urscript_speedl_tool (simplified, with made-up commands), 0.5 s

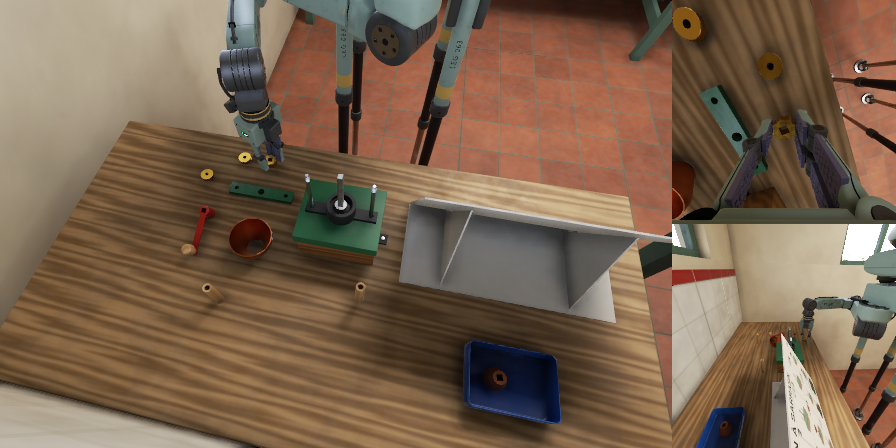R -173 681 533, 0 100 0, 57 1 82, 28. Base. Camera 725, -2 89 46, 100 2 0

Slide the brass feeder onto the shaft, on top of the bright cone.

speedl(in_tool([-0.122, -0.026, -0.169, 0.00, 0.00, 0.00]), a=5)
rq_move(207)
set_base([0.000, 0.000, 0.000])
